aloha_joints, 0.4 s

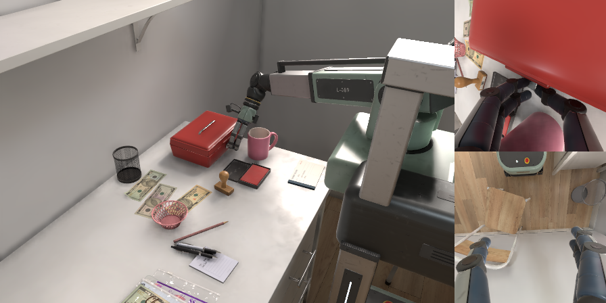R joints -22 102 217 0 -102 -68, 631 60 320, 0 0 -100, 0 100 0, 126, tips 0 -75 146, 12 74 147, -12 74 147. L joints 62 71 182 -34 -84 138, 180 699 39, -57 11 -81, 81 24 -54, 4, tips 0 15 145, 12 -9 146, -12 -4 145. Torso joints 676. Camera -872 141 815, 72 40 -56, 49 -87 0
[1.077, 1.236, 0.182, -0.594, -1.464, 2.404, 0.03, 0.000, 0.015, 0.145, 0.012, -0.009, 0.146, -0.012, -0.004, 0.145, -0.377, 1.774, 0.217, -0.001, -1.774, -1.194, 1.00, 0.000, -0.075, 0.146, 0.012, 0.074, 0.147, -0.012, 0.074, 0.147, 0.676]

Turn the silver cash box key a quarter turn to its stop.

[1.077, 1.236, 0.182, -0.593, -1.465, 2.404, 0.00, 0.000, 0.008, 0.142, 0.012, -0.003, 0.144, -0.012, -0.001, 0.144, -0.377, 1.774, 0.217, -0.001, -1.775, -1.194, 1.00, 0.000, -0.075, 0.146, 0.012, 0.074, 0.147, -0.012, 0.074, 0.147, 0.676]
